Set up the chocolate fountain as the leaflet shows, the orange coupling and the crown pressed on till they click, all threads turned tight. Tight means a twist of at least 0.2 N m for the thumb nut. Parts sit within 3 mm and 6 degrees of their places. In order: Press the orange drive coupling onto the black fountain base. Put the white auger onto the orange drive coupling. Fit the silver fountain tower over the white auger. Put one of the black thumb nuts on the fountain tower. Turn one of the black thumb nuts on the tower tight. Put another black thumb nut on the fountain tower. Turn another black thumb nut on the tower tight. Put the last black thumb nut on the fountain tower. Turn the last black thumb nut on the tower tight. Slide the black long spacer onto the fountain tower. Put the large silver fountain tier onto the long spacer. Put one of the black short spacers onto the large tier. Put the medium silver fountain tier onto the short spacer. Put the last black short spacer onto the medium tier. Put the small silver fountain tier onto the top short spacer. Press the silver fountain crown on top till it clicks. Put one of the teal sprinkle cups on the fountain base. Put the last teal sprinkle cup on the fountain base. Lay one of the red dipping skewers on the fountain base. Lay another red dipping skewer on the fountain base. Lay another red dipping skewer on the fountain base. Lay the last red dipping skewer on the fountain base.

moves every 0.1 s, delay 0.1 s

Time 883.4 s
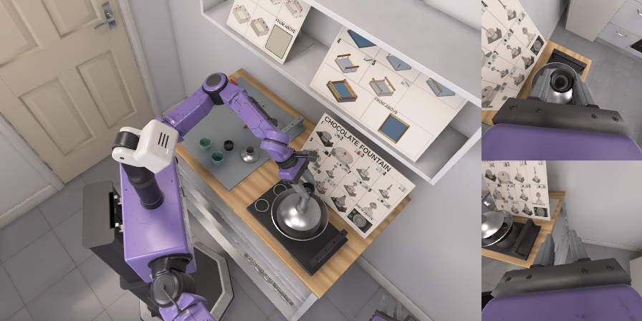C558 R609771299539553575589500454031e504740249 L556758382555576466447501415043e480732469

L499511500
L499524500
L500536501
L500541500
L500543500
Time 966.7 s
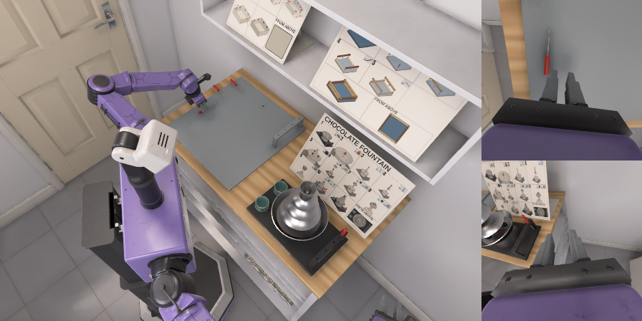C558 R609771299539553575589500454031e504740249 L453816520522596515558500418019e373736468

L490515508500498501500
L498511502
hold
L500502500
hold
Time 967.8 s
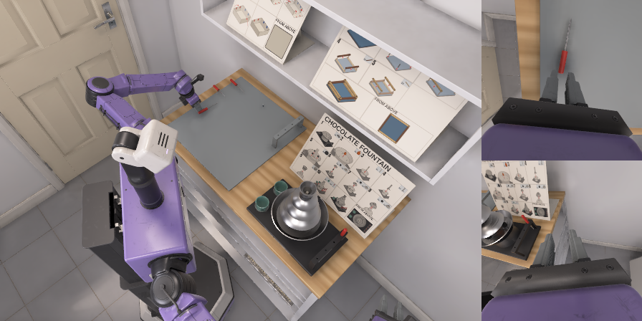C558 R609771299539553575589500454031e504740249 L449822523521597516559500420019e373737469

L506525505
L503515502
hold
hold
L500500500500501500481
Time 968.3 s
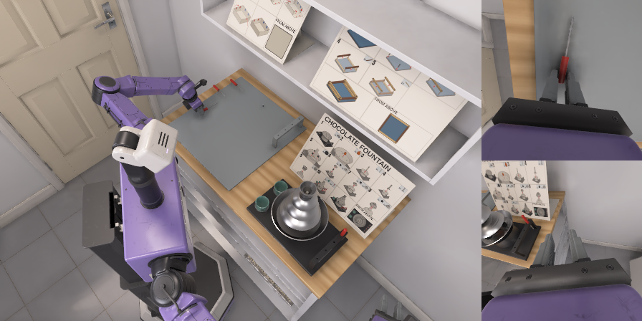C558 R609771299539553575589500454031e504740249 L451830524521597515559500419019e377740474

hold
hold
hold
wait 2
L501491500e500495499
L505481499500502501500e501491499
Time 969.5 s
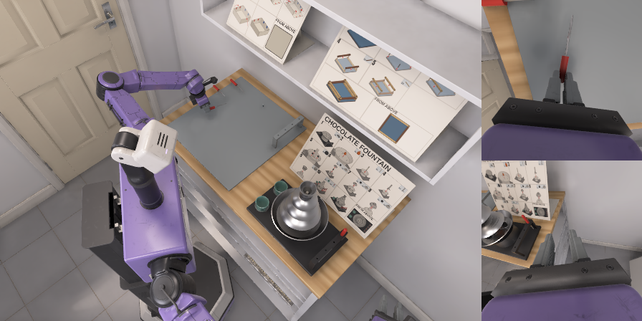C558 R609771299539553575589500454031e504740249 L465819518517598509532503405012e384738480

L568465462501544509500
L567462461503543507500
L566460462505542506500
L566460463507541504500
L566461463509540502500
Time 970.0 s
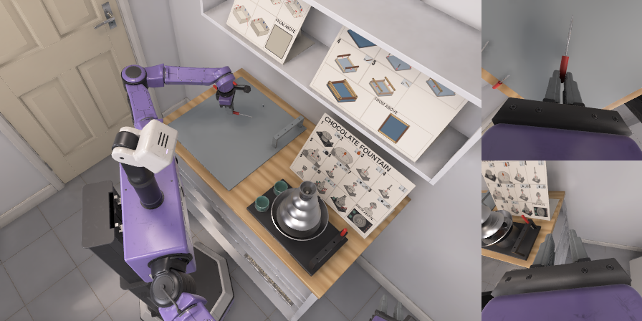C558 R609771299539553575589500454031e504740249 L491805504509599505475507403012e401742490

L567463462511538500500
L566464461512537498500
L565464458513536497500
L564464456514536496500
L562464453515535496500
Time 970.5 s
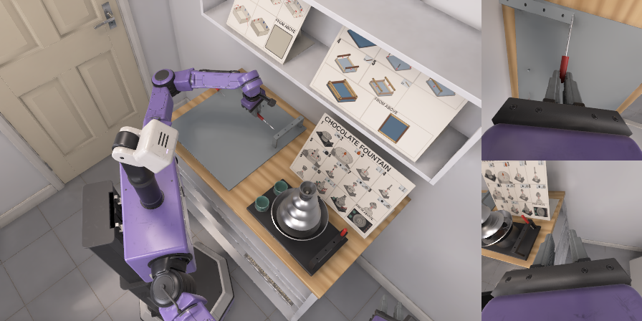C558 R609771299539553575589500454031e504740249 L519789488515598514428521433012e427752495

L560465451516534495500
L557466448516533494500
L555466445516532494500
L551467441516531493500
L549467439517530493500e551488474
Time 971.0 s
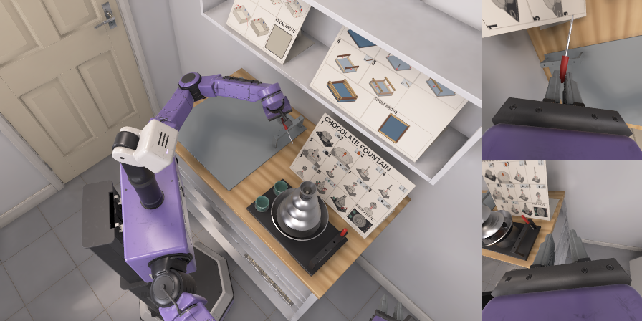C558 R609771299539553575589500454031e504740249 L544775467531592525409536481012e454752490

L545469436517529492500
L542470434517529492500
L538471432517528492500
L534472430517527492500
L530473427518526492500e535486463
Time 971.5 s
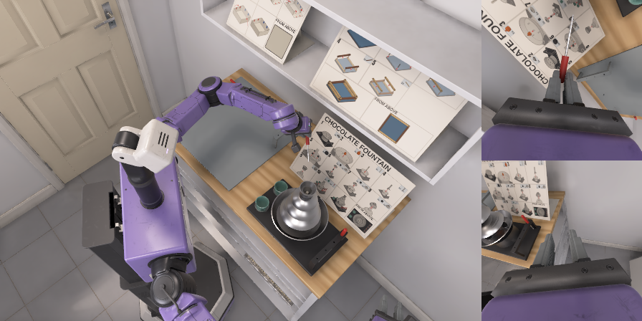C558 R609771299539553575589500454031e504740249 L562762440551581530415543529012e474745478

L527476424518526492500
L524478422519525492500
L520482425518524492500
L513488446513517494500
L506494471
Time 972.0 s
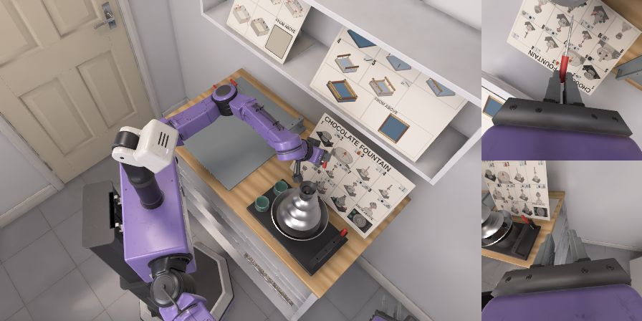C558 R609771299539553575589500454031e504740249 L573752408570566528437538568012e488738461

hold
hold
hold
hold
L504497472507507497500e508498483
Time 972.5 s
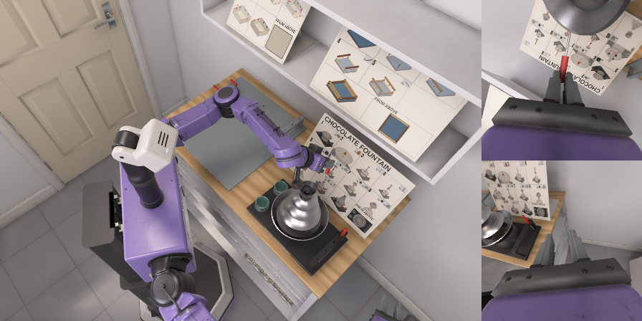C558 R609771300539553575589500454031e504740249 L574751404572564526441537572012e490736457

L508494446513513494500e515494465
L510495426519518491500e519493452
L510499424520517490500e516494451
L509507432518515491500e514499452
L509513443516511491500e510502457
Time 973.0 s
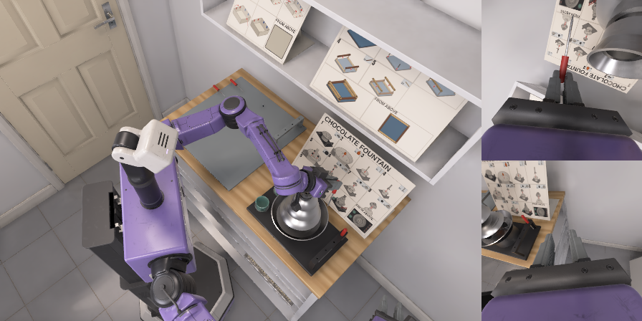C558 R609771299539553575589500454031e504740249 L578750381582552524459524588012e495734445

L510521458514508492500e508507464
L512530467513505492500e507512467
L513544471514502492500e507520463
L514556471515501490500
L510558474514501491500
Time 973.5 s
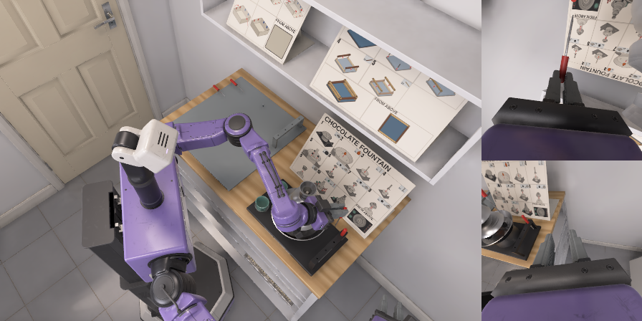C558 R609771299539553575589500454031e504740249 L583764363590535527468507595012e499740424

L505552479510501492500
L501539488506501495500
L499530496
L500522500
L500517500
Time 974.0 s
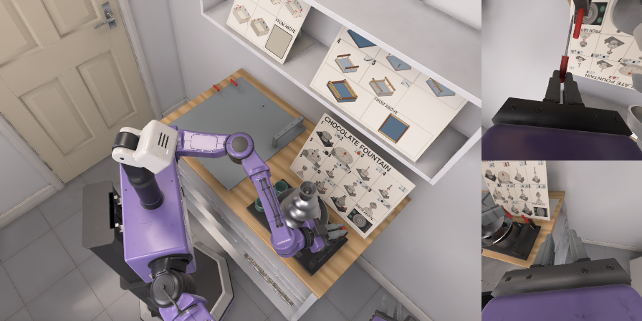C558 R609771299539553575589500454031e504740249 L585781358592525529470500595012e500748415

L500511500
hold
hold
hold
hold
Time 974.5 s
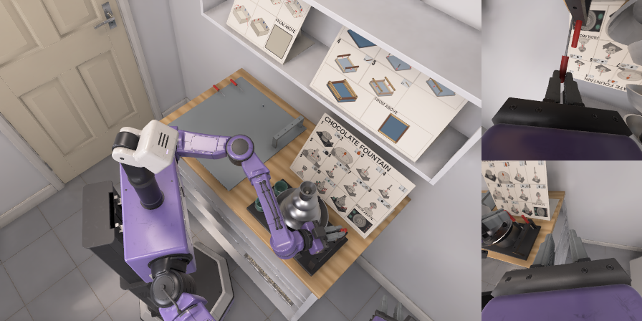C558 R609771299539553575589500454031e504740249 L585784357592526529470500595012e500749415

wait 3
L499500500
L499502500
L499505500
L500507500e501507501
L500507500
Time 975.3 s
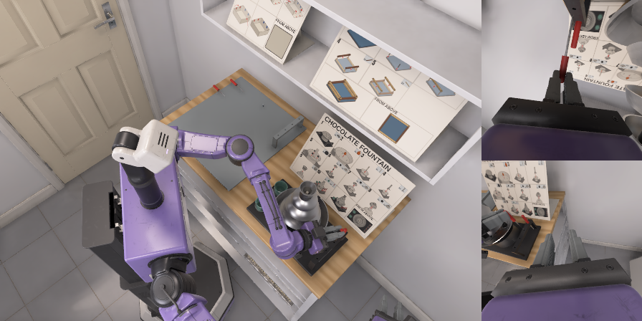C558 R609771299539553575589500454031e504740249 L585785357592526529470500595012e500750415

L500506501
L500505501
L499504501
L500502500
L500501500
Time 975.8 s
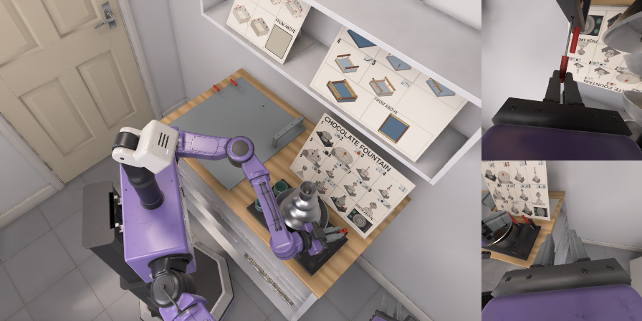C558 R609771299539553575589500454031e504740249 L585787358592526529470500595012e500751415

hold
hold
L500512500
L500524500
L500533500
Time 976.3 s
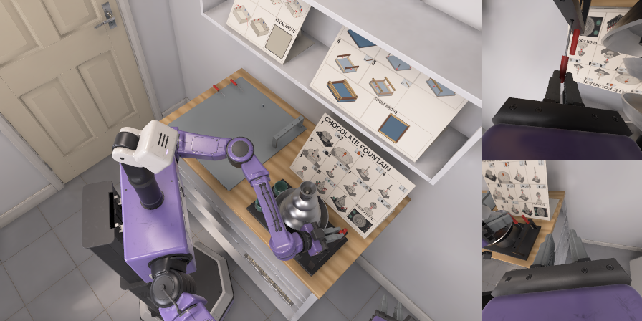C558 R609771299539553575589500454031e504740249 L585790358592526530469500595012e500753414

L500533500
L499527500
L499519500
L499511501
hold
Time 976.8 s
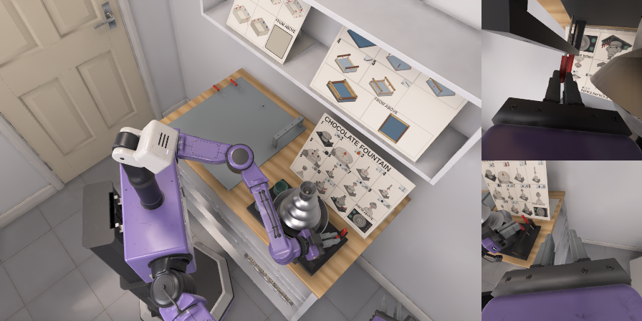C558 R609771299539553575589500454031e504740249 L585801357592526529470500595012e499758412

hold
hold
hold
L500500500500500500512
hold
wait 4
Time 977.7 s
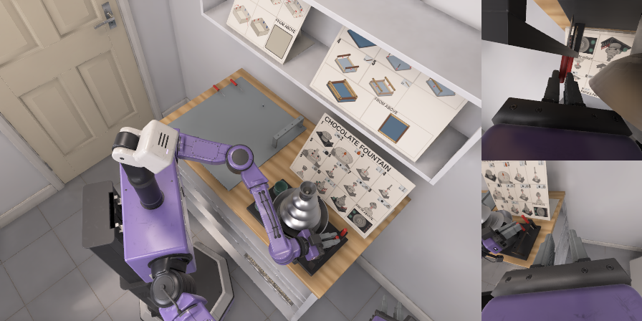C558 R609771299539553575589500454031e504740249 L585801358592526529470500595024e499759412

L493497498e500500503
L483494495
L475486495499501501500
L474475498499501503500
L477458505499501505500
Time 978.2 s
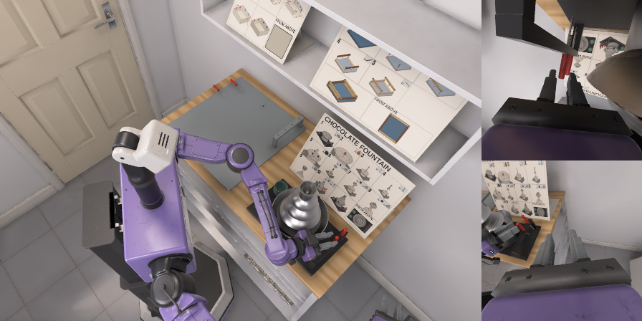C558 R609771299539553575589500454031e504740249 L581800356592526529470500595024e499757413

L481441513498502508500e502459531
L485428519498503509495e499457539
L489420523497503511500e495458542
L491421525497503511500
L493426527497502510500
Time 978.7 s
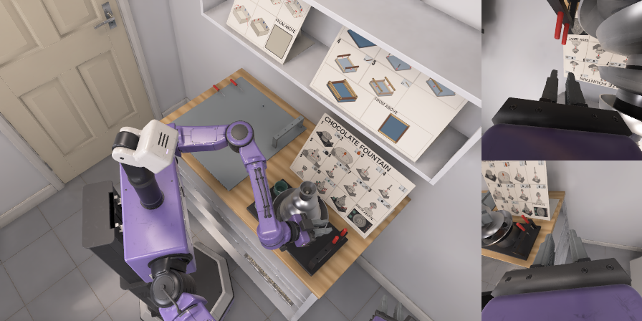C558 R609771299539553575589500454031e504740249 L573777361590536525474500596019e500741427

L492437529498500509500
L491447533498497508500
L490458539498493507500e487476524
L488467546498489507500e486480525
L485476554498486506500e485482526
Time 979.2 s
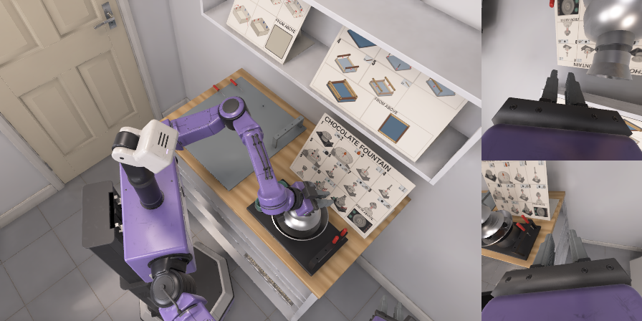C558 R609771299539553575589500454031e504740249 L569751373584549524473500596019e495728439

L483484560498482506500e483482528
L480494566498479505500e481483530
L478502572498476505500e480486531
L476510577498473504500e479489532
L475517580498471504500e478493532
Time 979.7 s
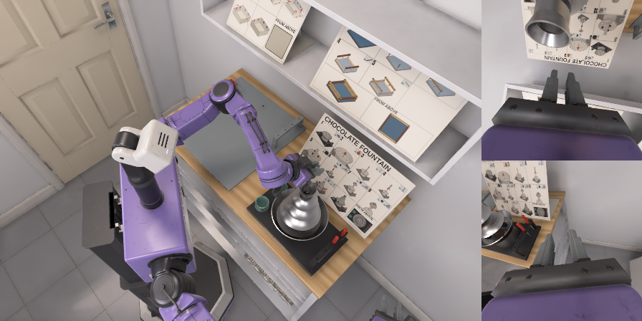C558 R609771299539553575589500454031e504740249 L562745398572556541450500587019e487721452

L475523581498469503500e478496531
L474528581498469502500e478500530
L474530580498469501500e479503529
L474532579498469501500e479506529
L473532578498470502500e479509528
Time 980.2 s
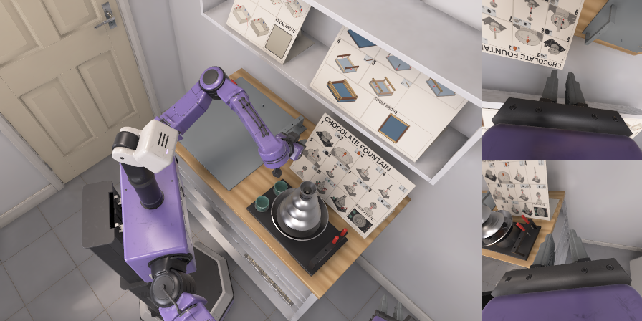C558 R609771299539553575589500454031e504740249 L551754431547560565419500559019e478720465

L473533578498470502500
L473534578498472502500
L472534578498472501500
L472534577497474501500
L471533577496475500500e473524527
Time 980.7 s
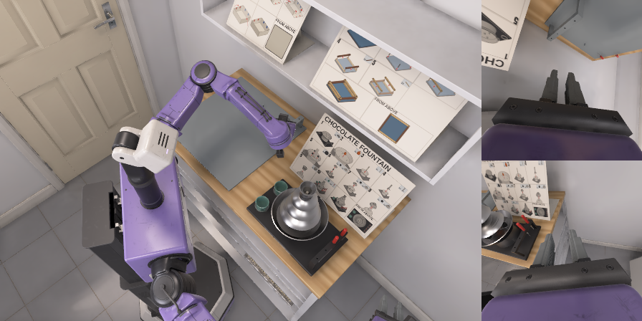C558 R609771299539553575589500454031e504740249 L540768463517563576402500521019e468725477

L471533576496476500500e472527526
L471534576496477500500
L470534575496478500500
L470534575496479499500
L469534574495481499500
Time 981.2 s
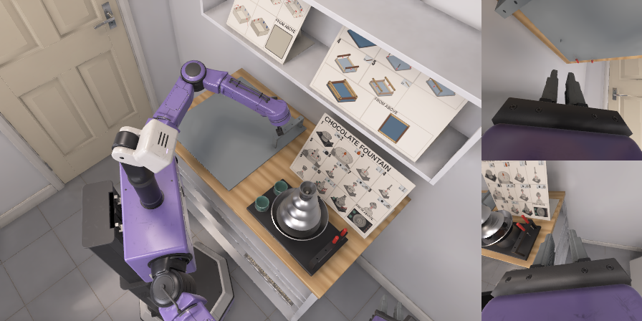C558 R609771299539553575589500454031e504740249 L528782495490567573401500487019e456735488

L469534574495482498500
L469535574494483498500
L469535574494484498500e480523508
L469535574494485497500
L468535573495486497500
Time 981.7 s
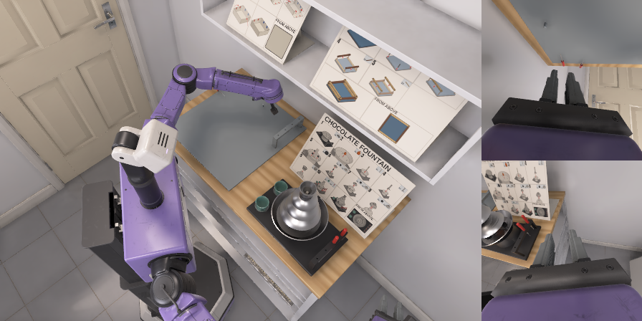C558 R609771299539553575589500454031e504740249 L513798529472574561409499459019e445746493

L468536573495486496500
L469537572495486496500
L472536566495487496500
L477533555496489497500
L483528539498493497500
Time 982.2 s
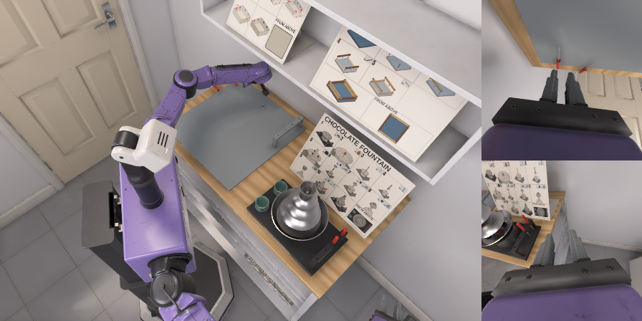C558 R609771299539553575589500454031e504740249 L501811556464579549419499442019e447751493

L490523523
L495516511
hold
L500503501
hold
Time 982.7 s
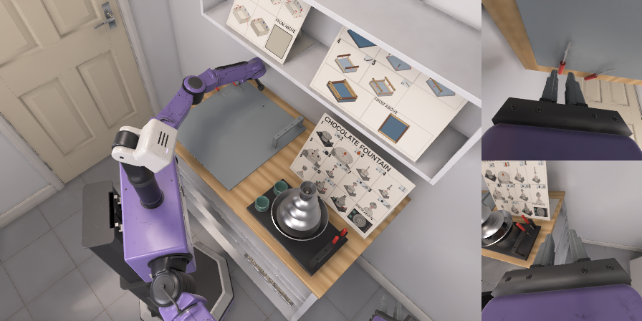C558 R609771299539553575589500454031e504740249 L496821567463581545423500437019e453756490

hold
hold
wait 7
L495511506
L490521512500501500500
L488526515
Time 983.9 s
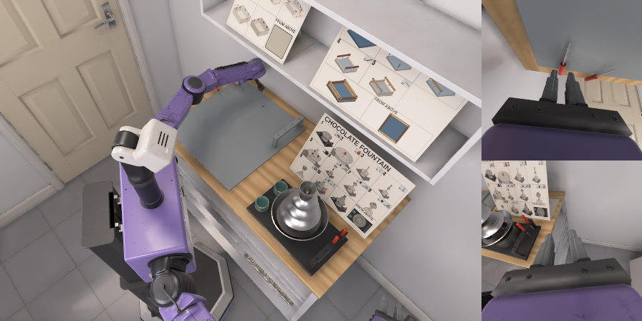C558 R609771299539553575589500454031e504740249 L496821567463581546422500437019e453757490

L491521513500502500500
L494512508
hold
hold
L500500500500500500481
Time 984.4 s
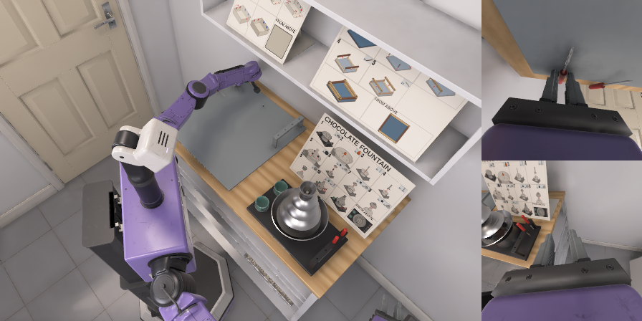C558 R609771299539553575589500454031e504740249 L492829572464581546421500438019e456761489

hold
hold
hold
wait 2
L500489499
L501479496
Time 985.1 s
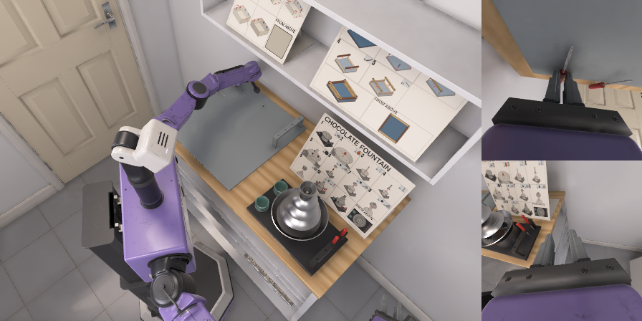C558 R609771299539553575589500454031e504740249 L492829572463581546421500438012e456761489

L504472485
L508474469
L514479449501500501500e471486510
L519485433
L523490423500501501500
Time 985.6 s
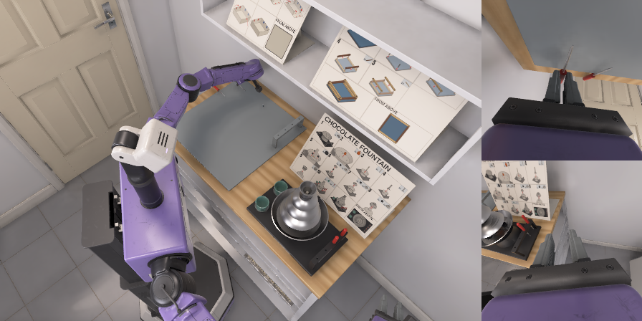C558 R609771299539553575589500454031e504740249 L495819561464581547421500439012e445754493

L524493419
L523499420499501500500
L522504426499500500500
L517513442499499500500
L512520461
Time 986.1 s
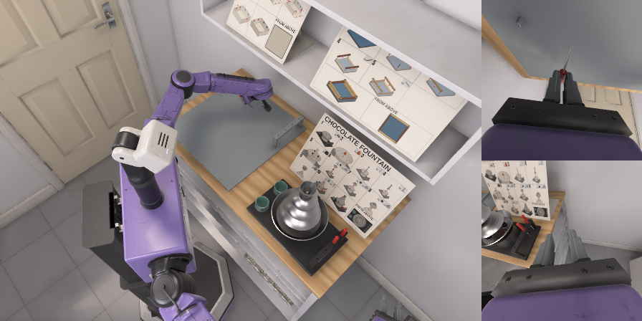C558 R609771299539553575589500454031e504740249 L505818529465580548420501440012e445752493

L506525479
L503525491
L500521497
L500517499
L499510500
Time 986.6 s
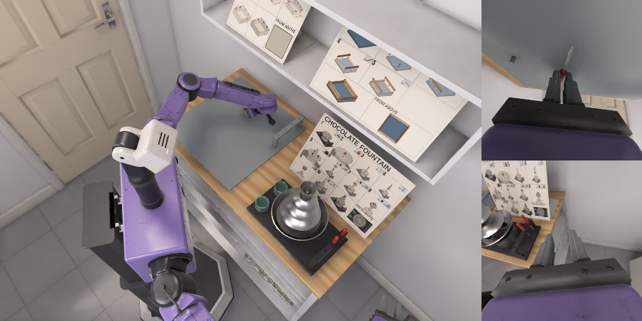C558 R609771299539553575589500454031e504740249 L508826521464581547421500439012e448754492

hold
hold
hold
L500500500500500500512
hold
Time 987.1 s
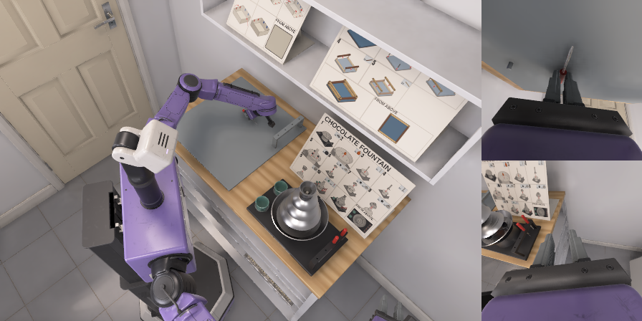C558 R609771299539553575589500454031e504740249 L507829521464581547421500439014e449755492

hold
hold
L501498499
L505488493e500499500
L510477487498500499500
L511471485494499495500
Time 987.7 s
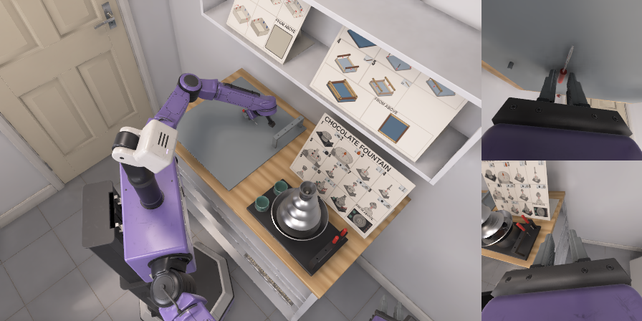C558 R609771299539553575589500454031e504740249 L508828521464581547421500439024e449755492

L509471488488498490504
L503479495479498484500
L497486503471498478500
L491491513465500474500
L486492519463502472500
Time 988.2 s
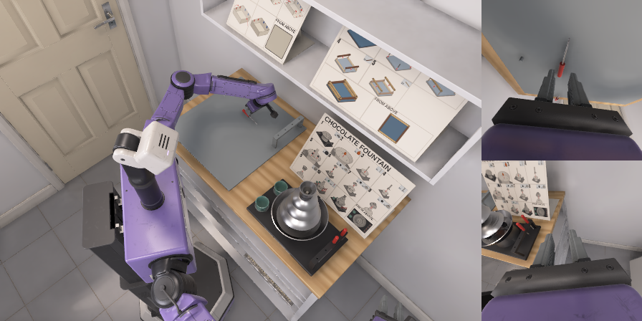C558 R609771299539553575589500454031e504741249 L511818516477593528422500438028e441752494

L483493523462504471500
L482494525462503471500
L483496523462501471500
L486499521464499472500
L490505514470498476500
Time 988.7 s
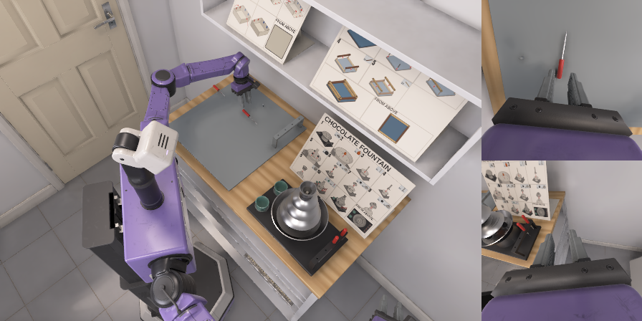C558 R609771299539553575589500454031e504741249 L504816525517595475419499441028e424753495

L495510509478498482500
L499514502487498490500
L502515498
L502511497
hold
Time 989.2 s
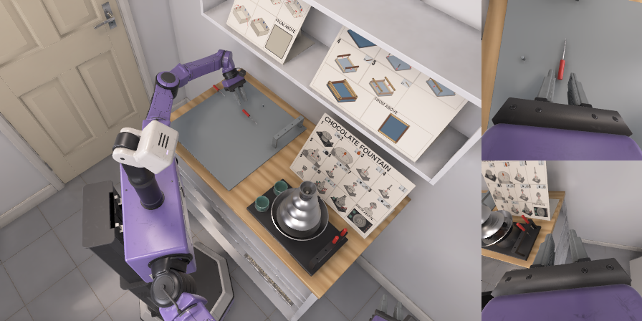C558 R609771299539553575589500454031e504741249 L502819528539577449421500439028e427756495

hold
hold
hold
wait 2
L505510492500501499500
L511520485
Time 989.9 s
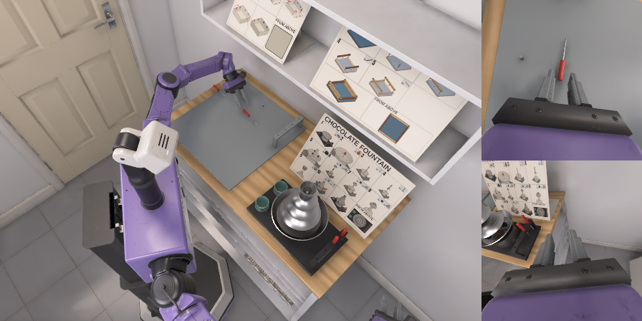C558 R609771299539553575589500454031e504741249 L503821528539577449421500439028e428756495

L513525482
L511521486
L506513492
hold
hold
